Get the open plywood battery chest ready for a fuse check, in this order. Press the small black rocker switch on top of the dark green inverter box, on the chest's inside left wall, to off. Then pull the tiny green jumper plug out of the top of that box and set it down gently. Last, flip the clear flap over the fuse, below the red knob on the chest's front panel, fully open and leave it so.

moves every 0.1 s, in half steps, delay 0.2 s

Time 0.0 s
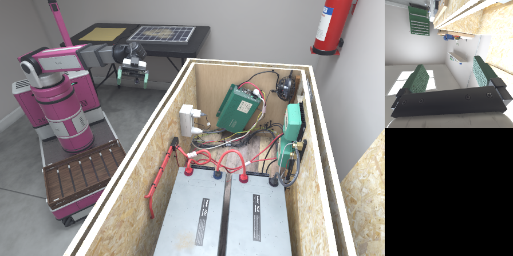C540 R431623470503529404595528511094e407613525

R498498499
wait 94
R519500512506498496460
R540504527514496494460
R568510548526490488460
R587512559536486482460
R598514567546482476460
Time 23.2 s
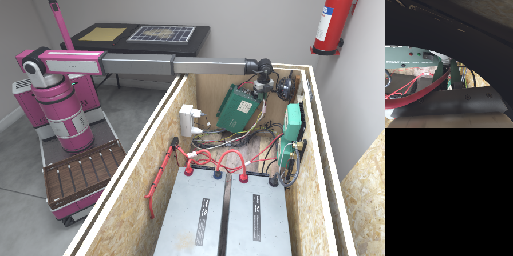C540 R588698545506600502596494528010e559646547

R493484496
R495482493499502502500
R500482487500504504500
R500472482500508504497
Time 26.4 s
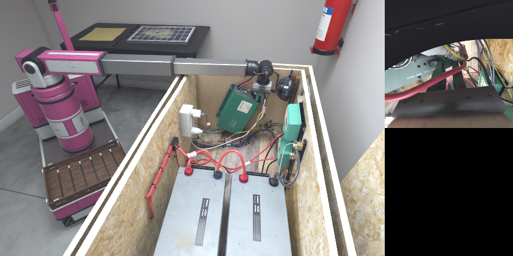C540 R584699545496600504596505473016e561648545

hold
R509496505
R509498505502502496500
R511500505
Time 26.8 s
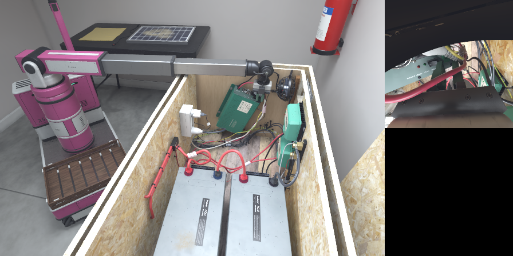C540 R584699545496600504596505473016e561648545

R510504503
R510508503
R510510503
R510512503
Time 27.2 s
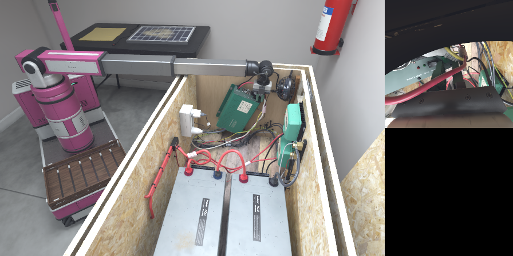C540 R584699545496600504596505473016e561649545

R508514502
R508516502
R510516503
R510514503498500499500
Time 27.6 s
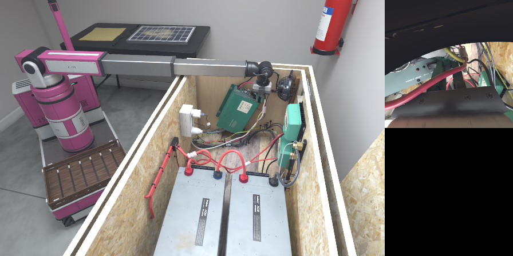C540 R584701545497600505596504473016e561650545

hold
hold
R509514500500500500484
hold
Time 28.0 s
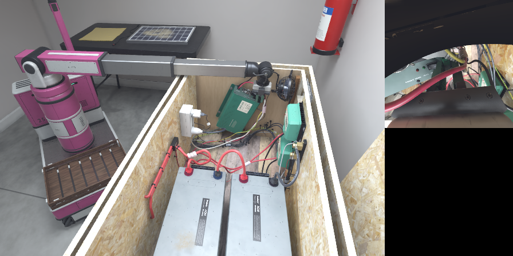C540 R584701545497600505596504473016e561650546

hold
hold
hold
hold
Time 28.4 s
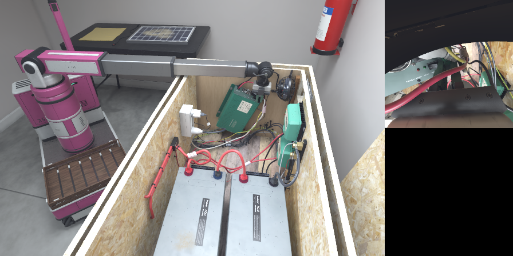C540 R583701545496600505596505473012e561650545

R513510502497502496500
R513508502
R511504501
R510500503
R510496503
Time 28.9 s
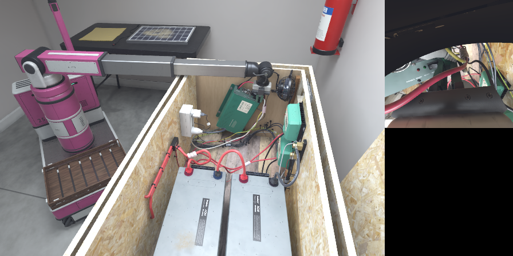C540 R583701545496600505596505473012e561650545

R509490505
R509486505
R510482503
R510480503
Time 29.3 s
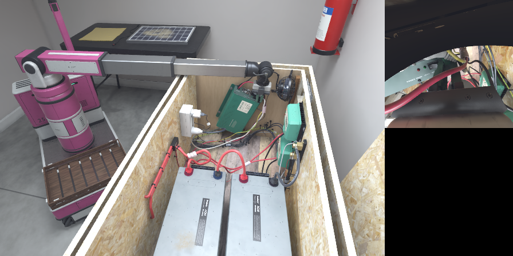C540 R583701545495600504596505472012e561650546

R510480503
hold
R510486503
hold
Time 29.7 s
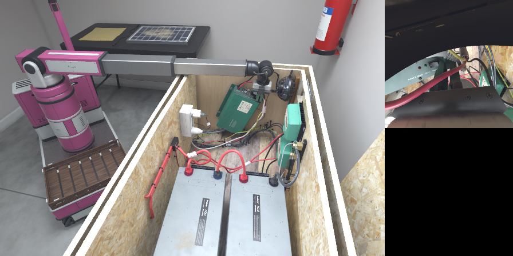C540 R583699545496600504596505473000e561649546

hold
hold
R498496499500500500500
hold
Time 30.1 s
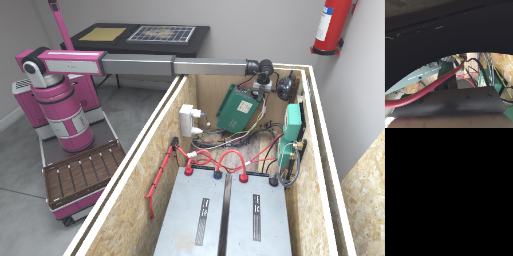C540 R584698545497600504596504473000e561648546

hold
hold
hold
R502496496501500498517
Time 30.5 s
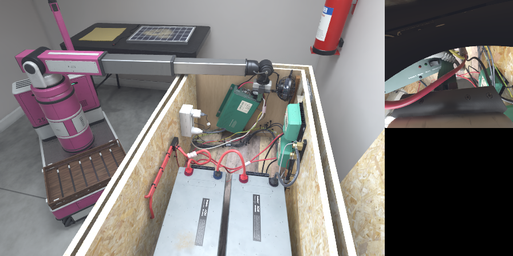C540 R584698545496600504596505473000e560648546

R499494493502498496500
R497492487503490495500
R499492484502478496500
R497492483502468496500
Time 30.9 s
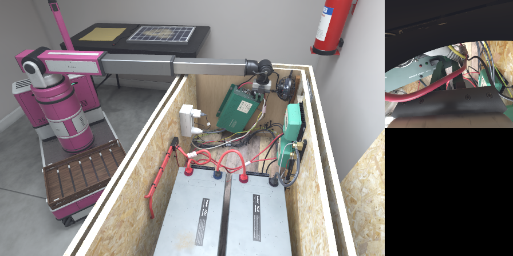C540 R583698545497600504597504474016e560648546

R496490487500464496500
R493490487500462496500
R492490489499462497500
R493490492501468498500
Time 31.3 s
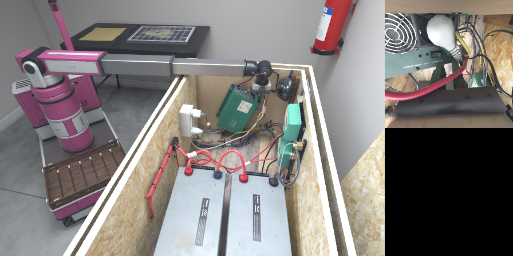C540 R582698542498600505600503496017e558647543

R494490495501476498500
hold
hold
hold
